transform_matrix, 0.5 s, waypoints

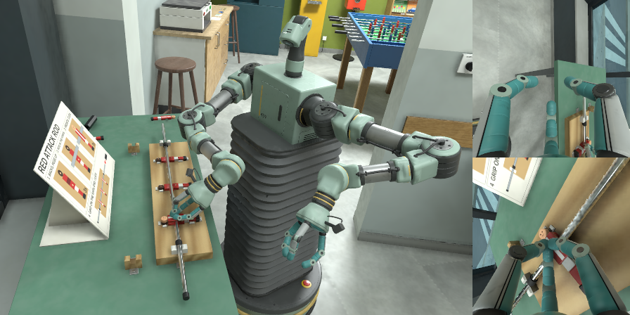R 544 119 881, 68 -24 -69, -65 23 -72, 2, tips 0 -12 148, 9 -3 145, -6 -3 145. L 381 503 963, 68 24 -69, 66 23 72, 49, tips 0 32 147, 28 -16 147, -28 -16 147. Base. Camera 923 984 1695, -48 -70 -53, -84 54 6
right matrix: -0.331 -0.654 0.680 0.544 -0.944 0.231 -0.237 0.119 -0.002 -0.720 -0.694 0.881; gripper: 0.002; thumb: 0.000 -0.012 0.148; index: 0.009 -0.003 0.145; middle: -0.006 -0.003 0.145
left matrix: -0.330 0.656 0.679 0.381 0.944 0.229 0.238 0.503 0.000 0.720 -0.694 0.963; gripper: 0.049; thumb: 0.000 0.032 0.147; index: 0.028 -0.016 0.147; middle: -0.028 -0.016 0.147
base: 0.000 0.000 0.000

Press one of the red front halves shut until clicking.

right matrix: -0.335 -0.665 0.667 0.547 -0.942 0.234 -0.240 0.117 0.003 -0.709 -0.705 0.900; gripper: 0.000; thumb: 0.000 -0.004 0.145; index: 0.003 0.002 0.144; middle: -0.001 0.002 0.144
left matrix: -0.330 0.657 0.678 0.383 0.944 0.229 0.237 0.504 0.001 0.719 -0.695 0.962; gripper: 0.050; thumb: 0.000 0.033 0.147; index: 0.029 -0.017 0.147; middle: -0.029 -0.017 0.147
